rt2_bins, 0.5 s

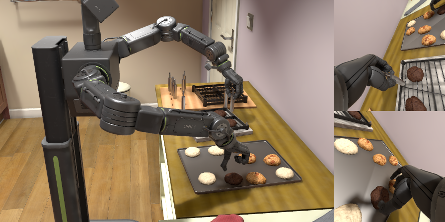R 543 -331 910, 0 0 -100, 88 47 0, 43, tips 13 1 99, 12 77 100, 5 37 62, -8 33 55, -18 33 50. L 604 84 994, -1 1 -100, -82 57 1, 10, tips 13 -28 104, 20 -50 105, 5 -50 105, -8 -35 47, -18 -35 43. Camera 319 -1362 1551, 0 92 -39, 100 -1 -1

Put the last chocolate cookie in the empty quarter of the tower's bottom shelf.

0 127 122 126 129 128 127 119 128 128 128 128 128 128 128 128 128 128 128 128 128 128 128 159 75 125 128 128 121 255 128 128 128 128 128 128 128 128 128 128 128 128 128 128 128
